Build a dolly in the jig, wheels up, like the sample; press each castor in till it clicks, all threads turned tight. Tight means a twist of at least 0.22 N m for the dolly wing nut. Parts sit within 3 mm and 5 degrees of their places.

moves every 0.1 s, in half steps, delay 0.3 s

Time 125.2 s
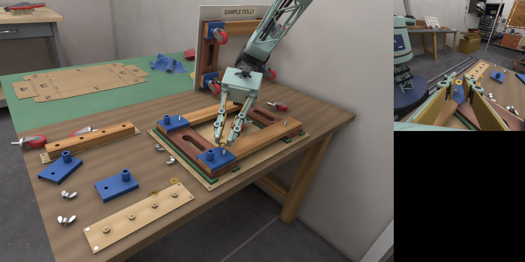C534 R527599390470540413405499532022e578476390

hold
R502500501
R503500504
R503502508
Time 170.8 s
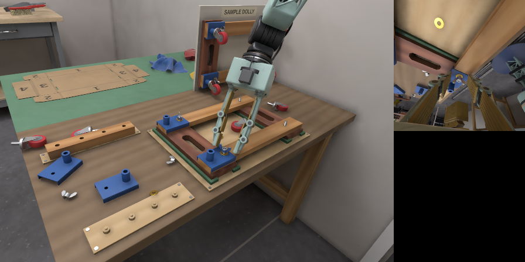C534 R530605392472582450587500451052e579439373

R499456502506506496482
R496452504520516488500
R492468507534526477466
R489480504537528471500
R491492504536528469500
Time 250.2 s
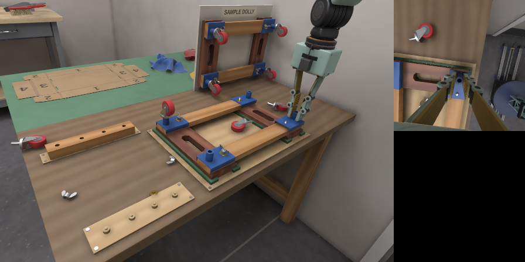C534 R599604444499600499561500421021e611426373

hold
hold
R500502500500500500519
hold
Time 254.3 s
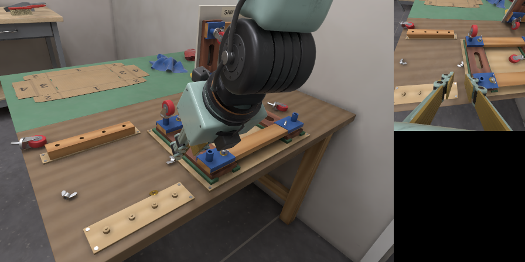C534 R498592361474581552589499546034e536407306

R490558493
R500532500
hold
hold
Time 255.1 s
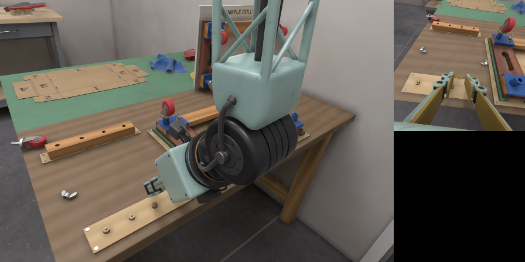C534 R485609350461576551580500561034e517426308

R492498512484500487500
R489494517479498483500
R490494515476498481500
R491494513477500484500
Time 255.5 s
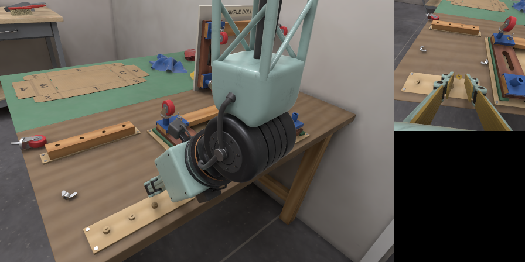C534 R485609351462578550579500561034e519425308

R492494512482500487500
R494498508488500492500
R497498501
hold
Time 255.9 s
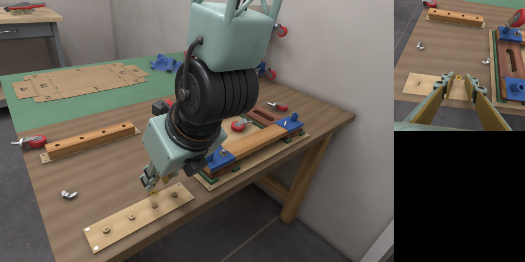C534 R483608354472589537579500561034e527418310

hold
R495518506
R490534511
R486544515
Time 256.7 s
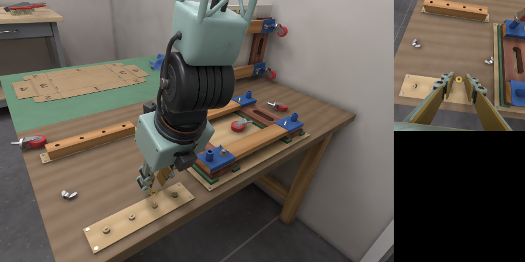C534 R480615357476592532579500561034e524424315

hold
R500500500502500501490
R500502500502500501483
hold
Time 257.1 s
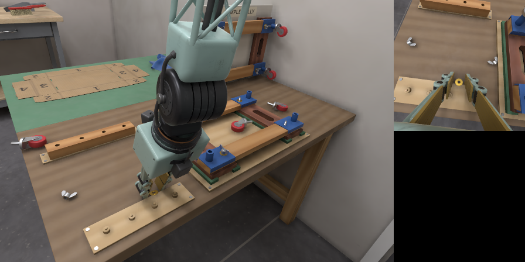C534 R479619359476592532579500561034e522427317

hold
hold
hold
hold
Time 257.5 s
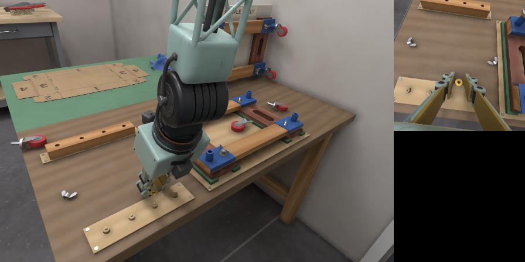C534 R479619359475591533579500561023e522427316

hold
R500476500
R500450500
R504420500
R508404506
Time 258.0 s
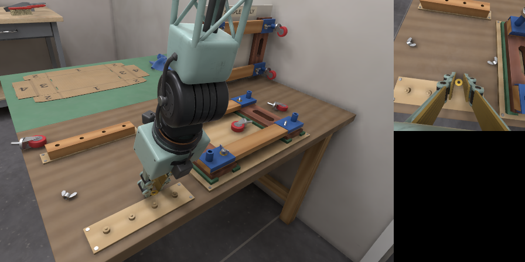C534 R479618359475591533579500561023e523426316

R526398520500506500500
R546408534501514503500
R569438550505520503500
R588466560508524502500
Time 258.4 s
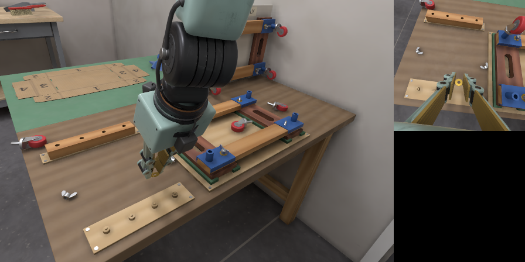C534 R482598360475591533580500560023e536410310

R595490566510528503500
R598500567510528503500
R598504567511528501500
R599504570509530500500
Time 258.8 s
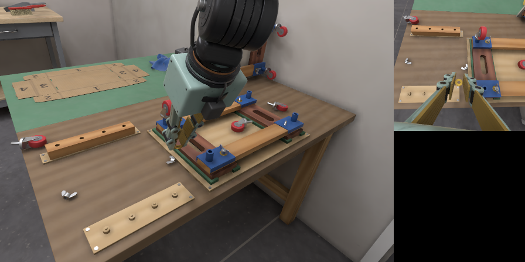C534 R499588373478589540589501546023e548402313

R600504568510530498500
R599502570512530499500
R596502568512530499500
R598502567511528496500
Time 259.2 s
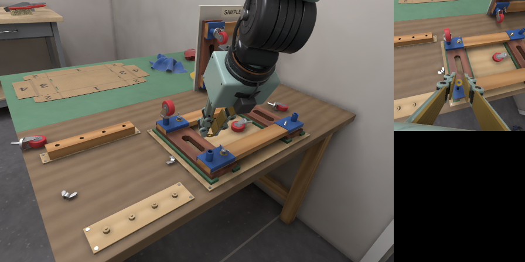C534 R520588387485586549596502527023e556402322

R598502567511528496500
R598502567513530497500
R598502567513530497500
R598502567511530496500
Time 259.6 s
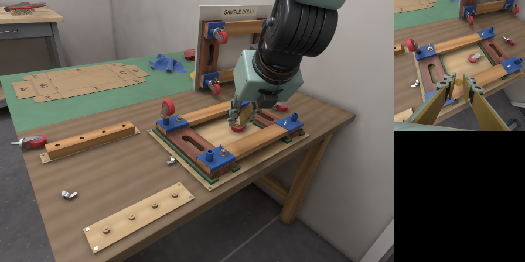C534 R538588400493583555599501510023e562404329

R596502566511528496500
R596502568512528495500
R597506569512530495500
R595514566510530494500
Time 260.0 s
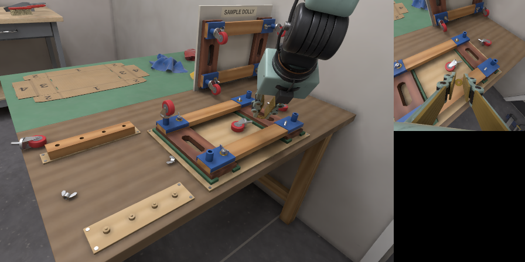C534 R559588415506580560599501489023e569406338

R585534558509526496500
R570550548509520496500
R543554531506512496500
R519546512504506496500
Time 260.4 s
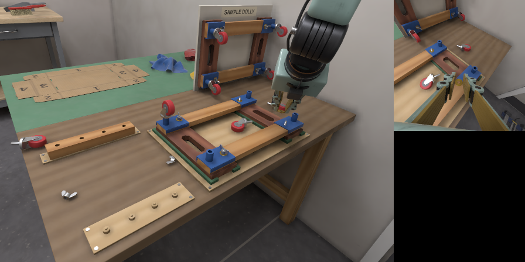C534 R582592431521576562595500467023e578414351

R504528500504502497500
hold
hold
R500500500
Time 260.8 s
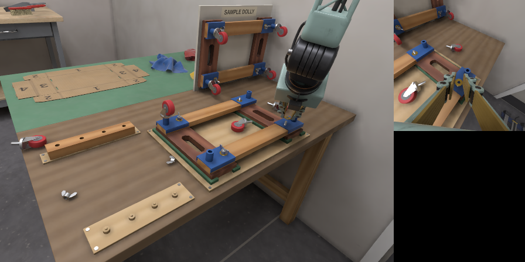C534 R588601435526573563593500462023e576423360

hold
hold
R500502500
R500506500
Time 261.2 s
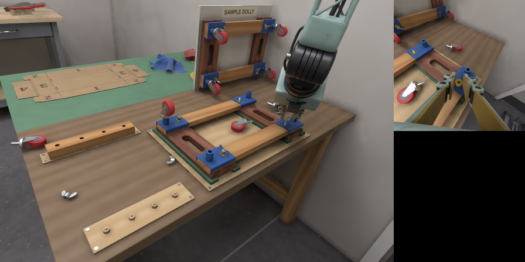C534 R588601435526573563593500462023e576424360

R500510500
R500510500
R500510500
R500510500
R499510502
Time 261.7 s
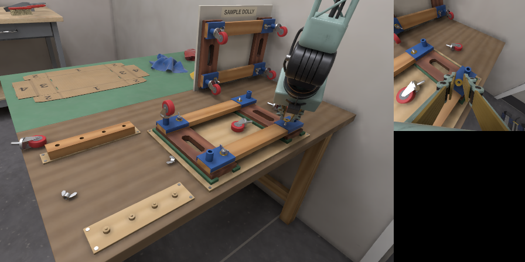C534 R588603435526573563592500462023e575425361

R500508500
R500510500
R500512500
R500508500
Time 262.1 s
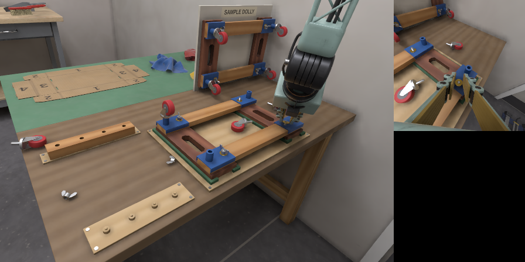C534 R588604435526573563593500462023e575426362

R500500500
hold
hold
hold
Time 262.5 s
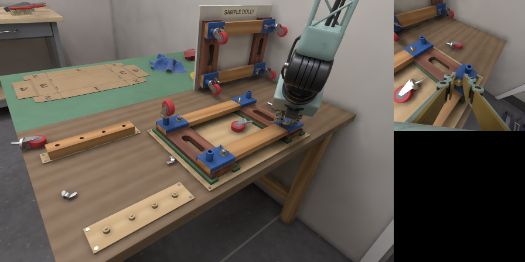C534 R588606435526572564593500462022e574428363

hold
hold
R500500500500500500513
hold
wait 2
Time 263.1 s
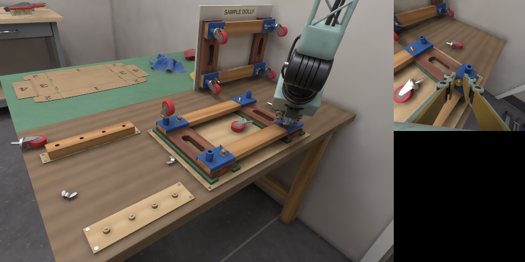C534 R588606435526573563593500462022e575428363

hold
hold
R500480500
R495458497499500502497
R471444486494500504500
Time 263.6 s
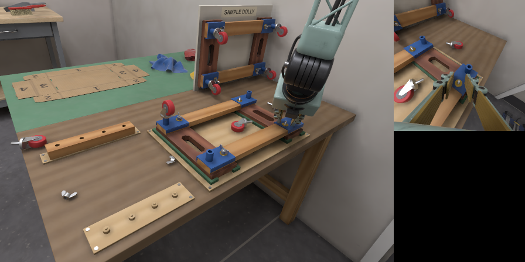C534 R588606435526573563593500462036e575428363

R444448474487498504500
R416468462481496506500
R399490456479496507497
R394508453478496509500
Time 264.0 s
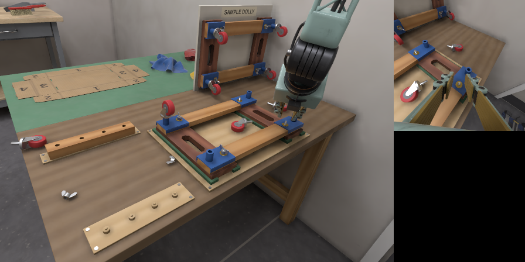C534 R584597433525575561593500462033e575417353

R395512451478496509500
R402512455478496509500
R408512460479494510497
R418510463481494511500
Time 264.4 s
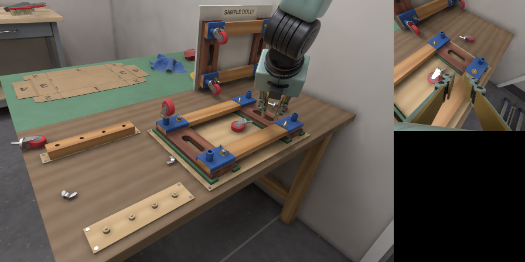C534 R565595424520583552594499465030e569413346

R423508466482496509500
R426510469483496507500
R429510469483496507497
R431510468483496507500
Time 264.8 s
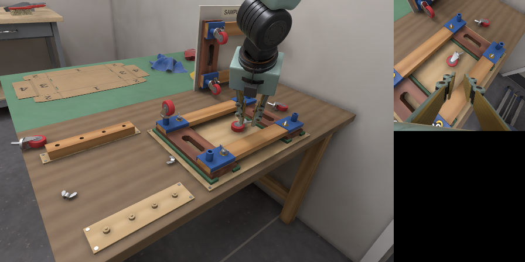C534 R543597414514591539595499468027e560413340

R429510467483496507500
R424512464482496509500
R419512461480496508496
R412512458479496507500
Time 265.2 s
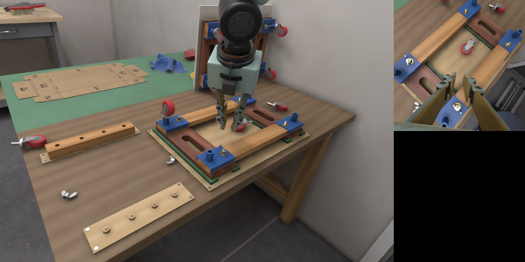C534 R528599407510595528595499470024e555415338

R402514455478496509500
R400514454477496511497
R408514456478496509500
R428510466482496509500
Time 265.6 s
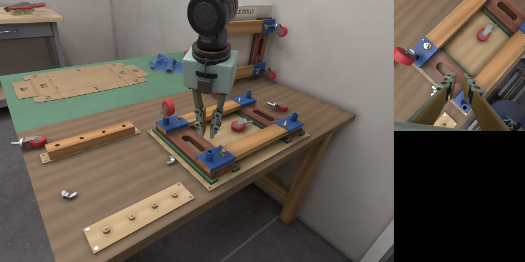C534 R509601399506599515596499472020e547420337

R450508475487498507500
R475504487
R493502496496500504500
R500500500
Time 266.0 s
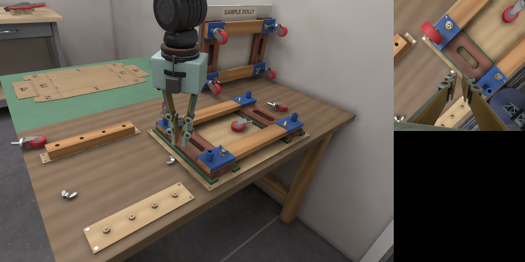C534 R491603390502600503597499475017e540425336

hold
hold
hold
R498520499500498500500
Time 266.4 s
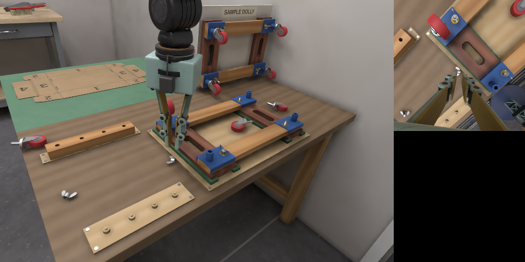C534 R490603389500600500597500475017e540426337

R497542496
R497558496500498500500
R497558496
R498544499
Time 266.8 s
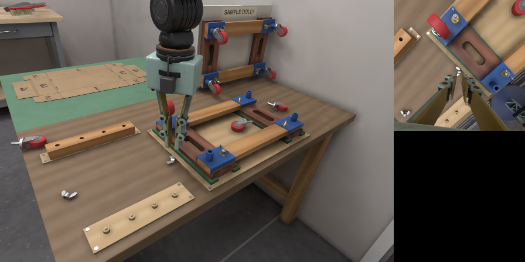C534 R489605389500600500597500475017e540427338

R498530499
R500512500
hold
hold
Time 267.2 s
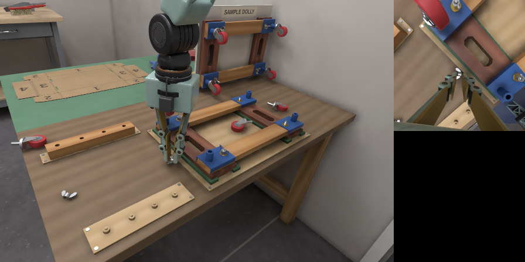C534 R489617389500600499597499476017e536435341

R501500498500500500483
hold
R500500500
hold
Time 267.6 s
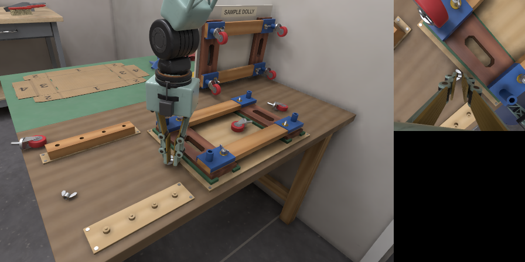C534 R489618389500600500597500476017e535436342

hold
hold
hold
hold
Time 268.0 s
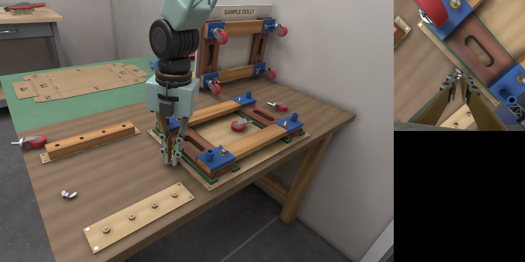C534 R489618389500600500597500476010e535436342

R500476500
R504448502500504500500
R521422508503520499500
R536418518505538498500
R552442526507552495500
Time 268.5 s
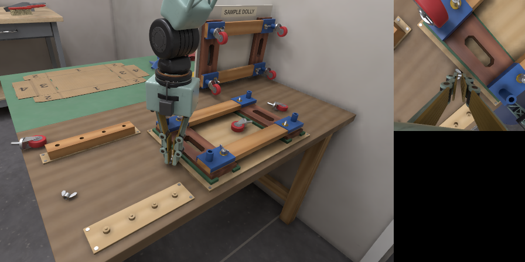C534 R489617389500600500597500476010e536434341

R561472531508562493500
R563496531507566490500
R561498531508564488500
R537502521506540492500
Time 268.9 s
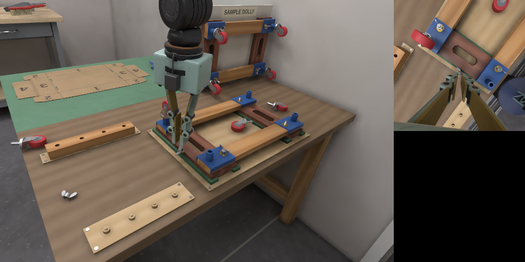C534 R498600393501600505585501447005e546421337

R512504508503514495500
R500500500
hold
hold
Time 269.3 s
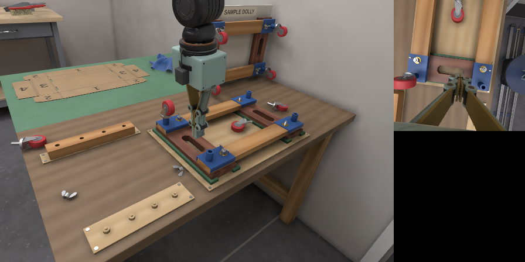C534 R508600398508599507559501420000e548421339

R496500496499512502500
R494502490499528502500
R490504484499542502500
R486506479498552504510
